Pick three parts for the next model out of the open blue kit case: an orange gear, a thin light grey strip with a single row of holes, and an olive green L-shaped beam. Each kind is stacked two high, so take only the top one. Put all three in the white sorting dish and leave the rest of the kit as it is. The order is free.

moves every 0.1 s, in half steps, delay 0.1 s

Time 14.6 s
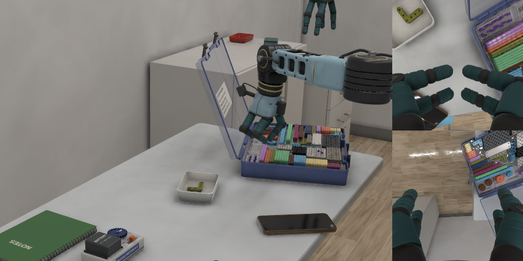C518 R599575747500600501445501416112t519434631i519566631m481566631r481434631e671547744 L550629638491599510569499572010t519513610i519487609m481487609r481513609e590570565

L637482617492574492500e472482593
L625490629492574494500e471484619
L612500642492572494500e475488641
L598508650492570496500e486494657
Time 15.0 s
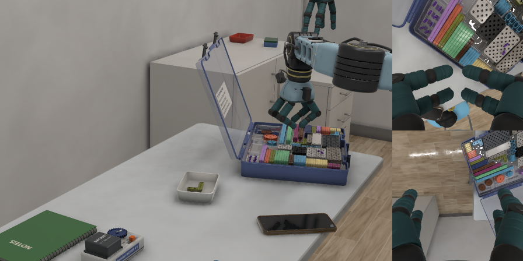C518 R599575747500600501445501416112t519434631i519566631m481566631r481434631e671547744 L571625656498600507592499539010t519513610i519487609m481487609r481513609e587566577

L584518657492568496500e499508672
L568528657494564498500e515516674
L554538644496556498500e526526657
L539546627498546500500e535530639
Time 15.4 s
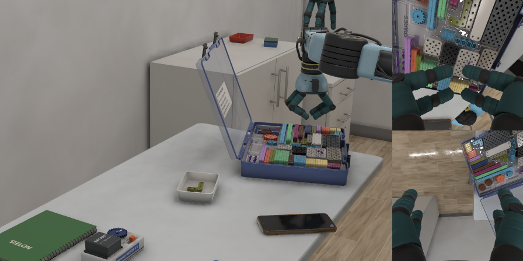C518 R600575747500600501445501416112t519434631i519566631m481566631r481434631e671547744 L585627680502600501600498503010t519513610i519487609m481487609r481513609e585566603

L526554595500532500500
L515556565
L507542536502508502500
L505524516502504502500
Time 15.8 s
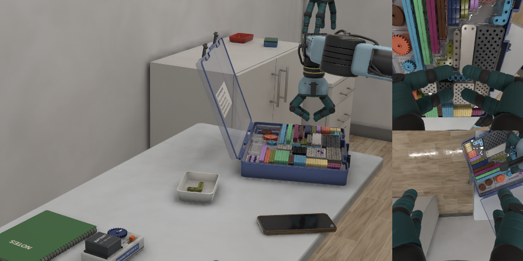C518 R600575747500600500445501416112t519434631i519566631m481566631r481434631e671547744 L589635698503600499598497482010t519513610i519487609m481487609r481513609e590571622

hold
hold
hold
hold
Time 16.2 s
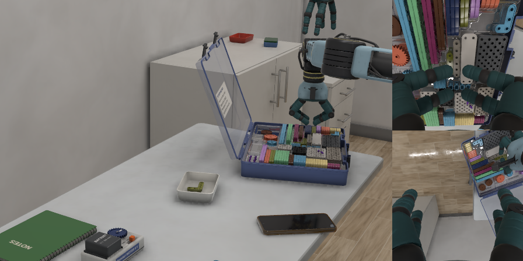C518 R600575747500600501445501416112t519434631i519566631m481566631r481434631e671547744 L590639700502600499598498480010t519513610i519487609m481487609r481513609e591573624

hold
hold
L500498496
L500500496
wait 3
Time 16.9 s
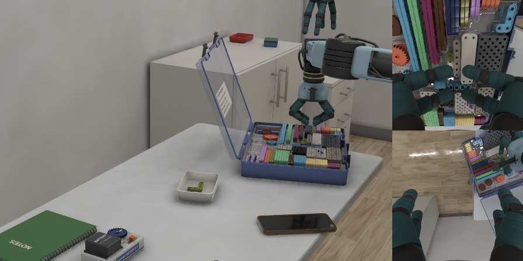C518 R600575747500600500445501416112t519434631i519566631m481566631r481434631e671547744 L590639700502600499598498480010t519513610i519487609m481487609r481513609e591573624

L500518506517502475500
L499538514532502455500
L498550512530502455500
L496552506
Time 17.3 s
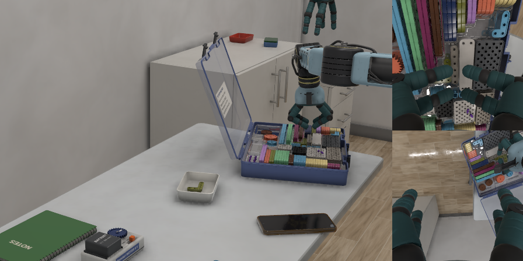C518 R600575747500600500445500416112t519434631i519566631m481566631r481434631e671547744 L590642701516598508597486479010t519513610i519487609m481487609r481513609e590577622

L500542502510500488500
L502530500
L502520500
L502512498
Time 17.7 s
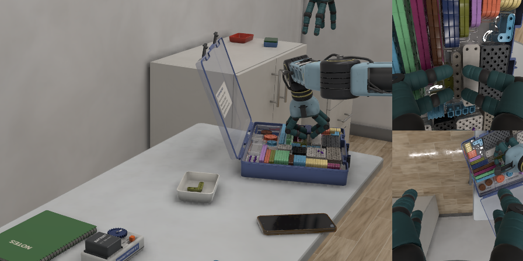C518 R600575747500600500445501416112t519434631i519566631m481566631r481434631e671547744 L590649702524596514595479478010t519513610i519487609m481487609r481513609e590584620

L506508496
L510504496
L510500496r500501500
L506498498
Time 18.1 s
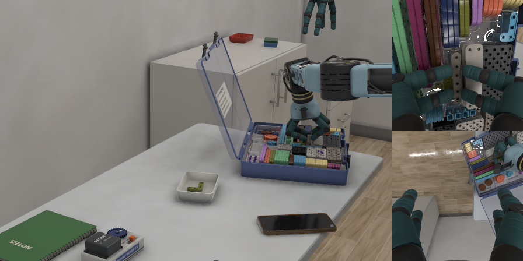C518 R600575747500600500445501416112t519434631i519566631m481566631r481434631e671547744 L591650702524596514595479477010t519513610i519487609m481487609r481512609e590585619

L502494498
L500492500
L496494500
L496498500
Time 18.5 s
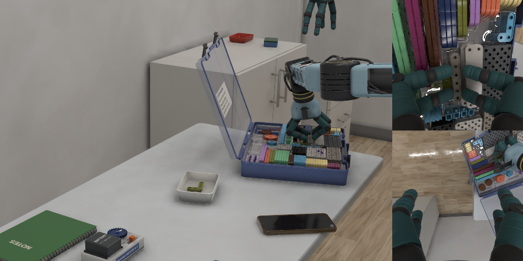C518 R600575747500600500445501416112t519434631i519566631m481566631r481434631e671547744 L591650702524596514595479477010t519513610i519487609m481487609r481513609e589584619

L496502498
L498506498
L496506498e502498506
L492504500
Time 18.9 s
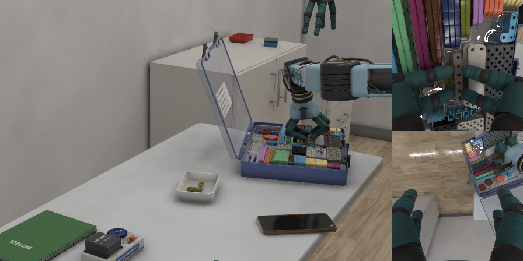C518 R600575747500600500445501416112t519434631i519566631m481566631r481434631e671547744 L590650702524596514595479478010t519513610i519487609m481487609r481513609e590585620

L488500500
L486500501
L492496500
L500494498498500504500
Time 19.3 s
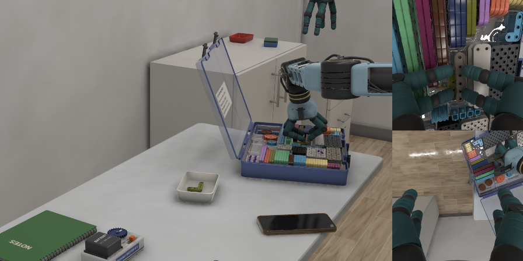C518 R600575747500600500445501416112t519434631i519566631m481566631r481434631e671547744 L588650702524596514595479478010t519513610i519487609m481488608r481513609e590584620

L506494490485498525500
L507494482470496545500
L505496484472496543500
hold
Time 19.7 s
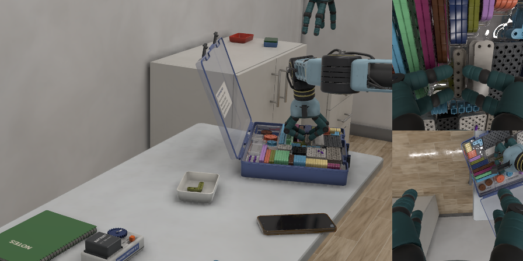C518 R600575747500600501445501416112t519434631i519566631m481566631r481434631e671547744 L588650701511599505598491480010t519513610i519487609m481487609r481513609e590581622

hold
L500498496
hold
hold
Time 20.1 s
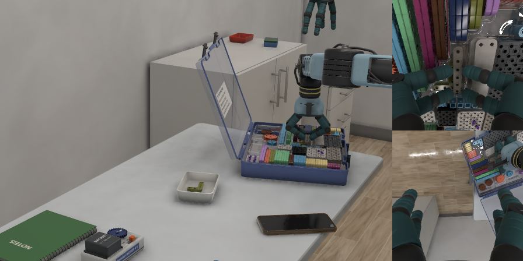C518 R600575747500600500445501416112t519434631i519566631m481566631r481434631e671547744 L588650700502600500598498481010t519513610i519487609m481487609r481513609e592579625

hold
hold
hold
hold
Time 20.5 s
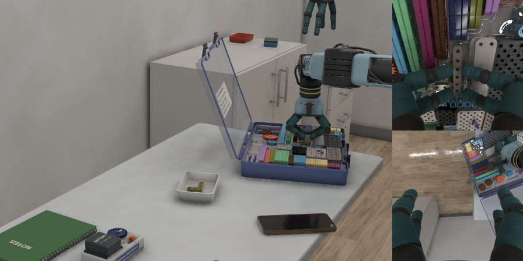C518 R600575747500600500445501416112t519434631i519566631m481566631r481434631e671547744 L588650700502600500598498481010t519513610i519487609m481487609r481513609e592579625

hold
hold
hold
L500502498500502502500
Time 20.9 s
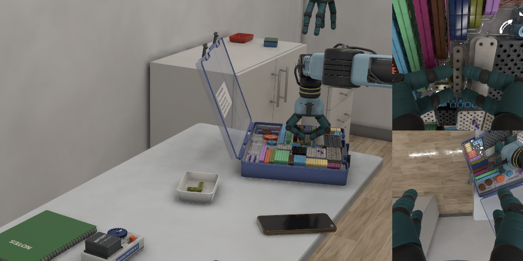C518 R600575747500600500445501416112t519434631i519566631m481566631r481434631e671547744 L588650700502600500598498481010t519513610i519487609m481487609r481513609e592579625

L500504500
L500506500500502502500
L500508498
hold
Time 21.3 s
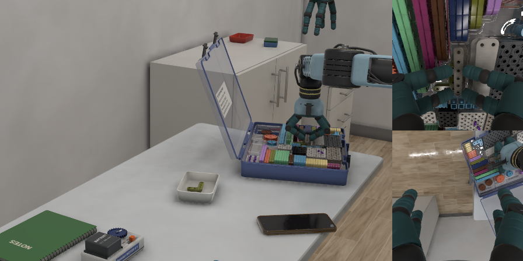C518 R600575747500600500445501416112t519434631i519566631m481566631r481434631e671547744 L588650700501600500598498480010t519513610i519487609m481487609r481513609e592579625

hold
hold
Lt500494500i500505500m500505500r500495501
hold
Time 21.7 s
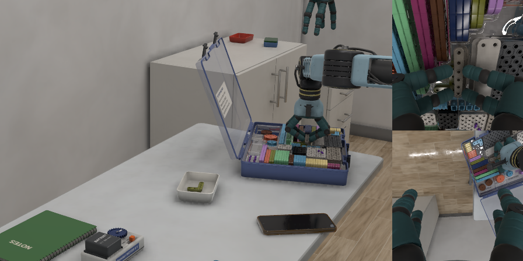C518 R600575747500600500445501416112t519434631i519566631m481566631r481434631e671547744 L588651700501600500598499480010t519513610i519487609m481487609r481513609e592579625

Lt500494500i500505500m500505500r500495500
Lt500499499i500502499m500501499r500499499
Lt500497497i500504497m500504497r500496497
Li500505497
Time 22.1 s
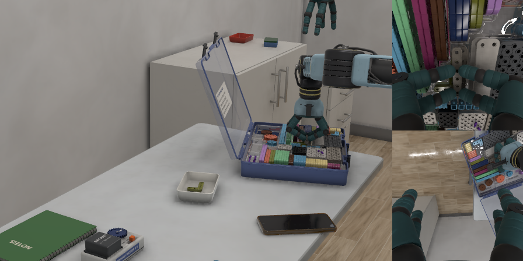C518 R600575747500600500445501416112t519434631i519566631m481566631r481434631e671547744 L588651700501600500598499480003t519509610i519490610m481491609r481510609e592579625

L502500498
L502494498
L502486498
L502474498
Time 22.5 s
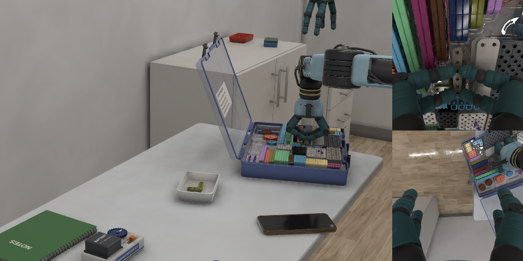C518 R600575747500600500445501416112t519434631i519566631m481566631r481434631e671547744 L588651700501600500598499480002t519509609i519490609m481491609r481509609e592579625

L502462498
L502448498e498474500
L500442498e500470502
L500454498
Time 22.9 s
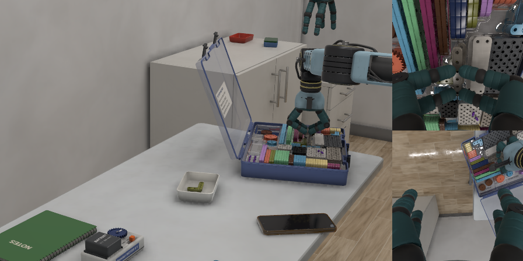C518 R600575747500600500445501416112t519434631i519566631m481566631r481434631e671547744 L588644700501600500598499480002t519509609i519490610m481491609r481509609e591577625

hold
L502488498
hold
hold
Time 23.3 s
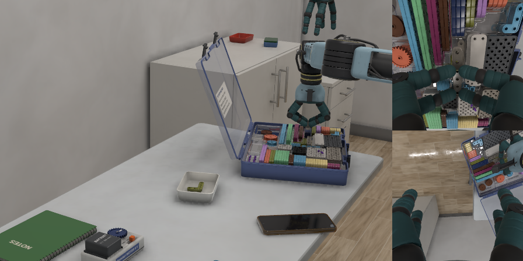C518 R600575747500600500445501416112t519434631i519566631m481566631r481434631e671547744 L588640700501600500598499480002t519509609i519490610m481491609r481509609e591573624

hold
L499480474498504500500
L496462446498512500500
L484454405496530500500
L475456371492548500500e468468391
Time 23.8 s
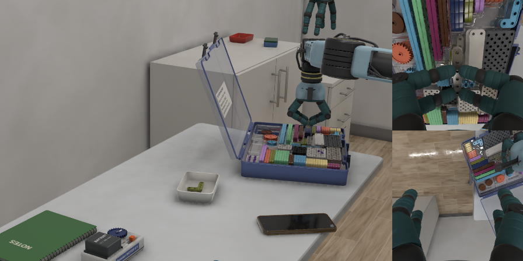C518 R600575747500600500445500416112t519434631i519566631m481566631r481434631e671547744 L588638697501600499598499478002t519509609i519490610m481491609r481509609e590572621

L460462349488564500500
L448470342486572501500
L436478344486576503500
L426486351484578503500e497492382
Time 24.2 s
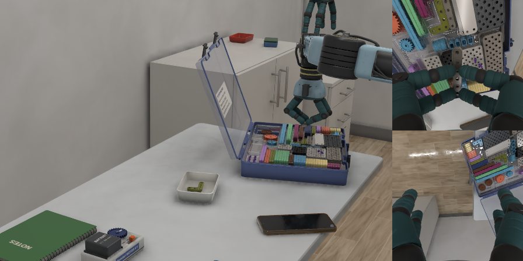C518 R600575747500600500445501416112t519434631i519566631m481566631r481434631e671547744 L582631676499600495586499450002t519509609i519490610m481491609r481509609e585568602

L415492359484578505500t500497498i500505496m500505496r500497498e506494390
L407496369486580507500e510500404
L397502378488580508500e515504411
L390504388488580510500
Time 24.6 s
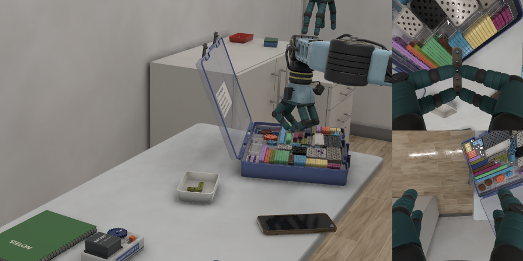C518 R600575747500600501445501416112t519434631i519566631m481566631r481434631e671547744 L568629653493599490557496418002t519509609i519490609m481491609r481509609e585567583

L380508397490578512500
L372512407490578512500
L363518415493580514500
L355524426495580514500
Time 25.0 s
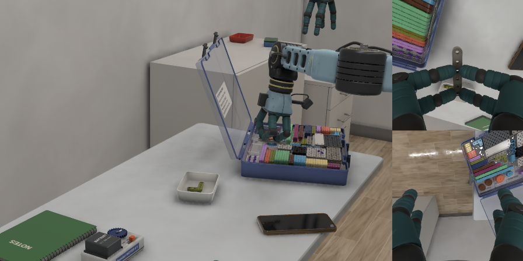C518 R600575747500600501445501416112t519434631i519566631m481566631r481434631e671547744 L549631636483598491517494402002t519509609i519490609m481491609r481510609e588568571

L347532436497578516500
L346538448499574516500e493522516
L356546461499568516500e485524537
L375552473501558514500
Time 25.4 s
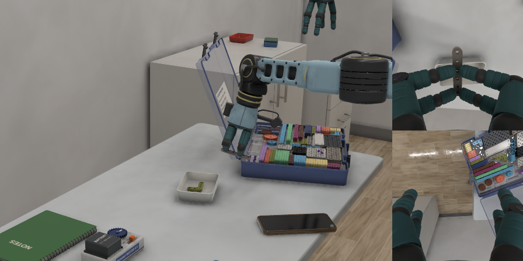C518 R599575747500600501445501416112t519434631i519566631m481566631r481434631e671547744 L525636626475597499475493404002t519509610i519491609m481491609r481510609e589572569

R504500500 L405554484500540512500
L434554491
L464540495
hold
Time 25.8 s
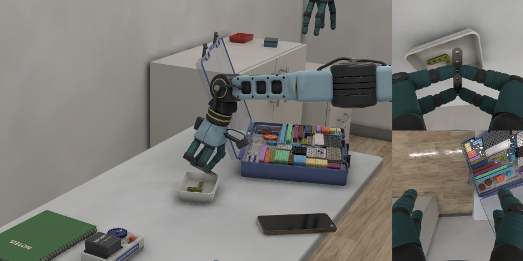C518 R599575747500600501445501416112t519434631i519566631m481566631r481434631e672547744 L508644623471596506451491413002t519509610i519491609m481491609r481510609e586577576

hold
hold
hold
hold
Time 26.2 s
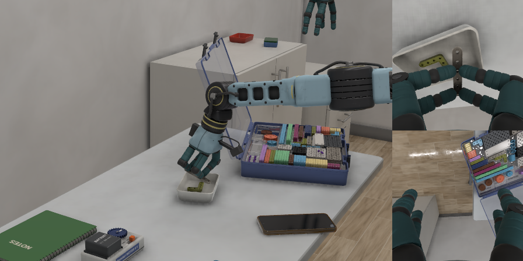C518 R600575747500600501445501416112t519434631i519566631m481566631r481434631e672547744 L506647623470595507450490414002t519509610i519491609m481491608r481510609e586578578

Lm500504498
L502498500
L502498502
hold
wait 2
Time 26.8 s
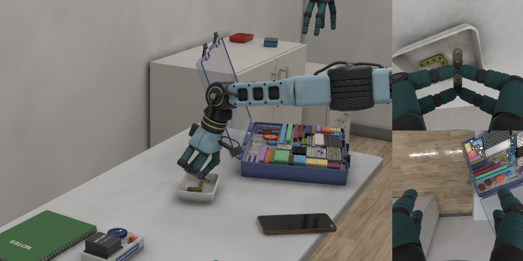C518 R599575747500600501445501416112t519434631i519566631m481566631r481434631e672547744 L505648623470595507450490414002t519509610i519491609m481491609r481510610e586579578

L506516500
L508534498
L506544498
L504540498
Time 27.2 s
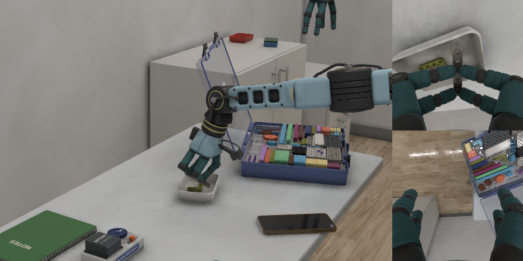C518 R600575747500600501445501416112t519434631i519566631m481566631r481434631e672547744 L506651623470595507450490414002t519509610i519491609m481491609r481510610e586579579

L504532500
L504522502t500497498i500503498m500503499r500497498
Lt500499499i500501499m500501499r500499499
Lt500501500i500499500m500499500r500501500
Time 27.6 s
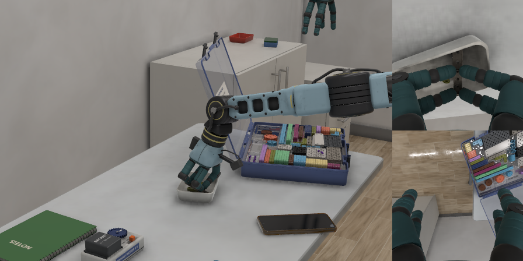C518 R599575747500600501445501416112t519434631i519566631m481566631r481434631e672547744 L506656623470595507450490414002t519509610i519490609m481491609r481510610e586582580

Lt500504500i500497500m500497500r500504500
hold
Lr500502500
hold
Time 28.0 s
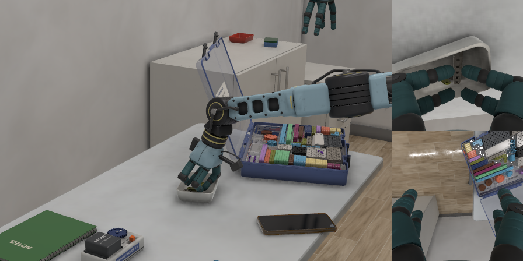C518 R600575747500600501445501416112t519434631i519566631m481566631r481434631e672547744 L506657623470595507450490414009t519513610i519488609m481488609r481513610e585583580

Lm500499500
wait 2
L504466500
L512434502t500505499i500494500m500494500r500506499
L534406509502498500500t500513501i500486502m500486502r500514501e506452460
L563396516502494500500
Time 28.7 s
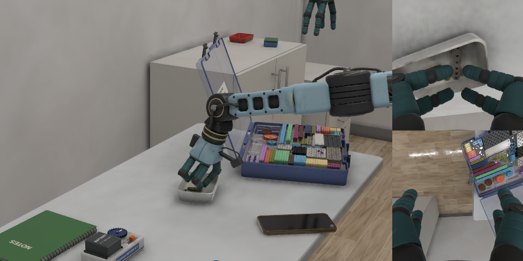C518 R599575747500600501445501416112t519434631i519566631m481566631r481434631e672547744 L506653623470595507450490414011t519514609i519486609m481486609r481514609e586581578

L589402529502492500500t500508501i500491501
L608414540502490498500
L618428553504488498500
L623440565504488498500
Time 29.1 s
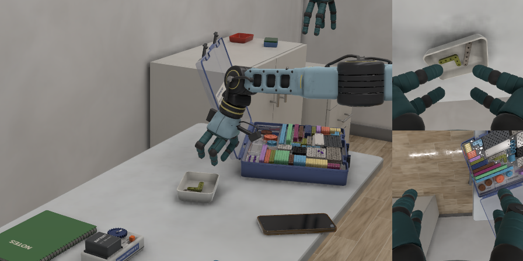C518 R600575747500600501445501416112t519434631i519566631m481566631r481434631e672547744 L518637627468595507454491412035t519526610i519474611m481474611r481526610e588573569

L621450575504488498500e502472502
L617456586504488498500
L612464598504488496500
L604472608504488496500
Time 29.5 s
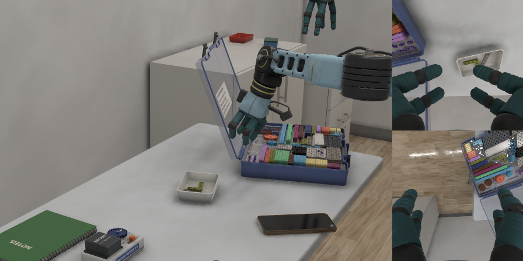C518 R600575747500600501445501416112t519434631i519566631m481566631r481434631e671547744 L536628638468594507460493409036t519526610i519474611m481474611r481526610e590569567

L593480617504486498500
L583486625504486498500
L569494631504486498500e482484617
L559498638504488500500
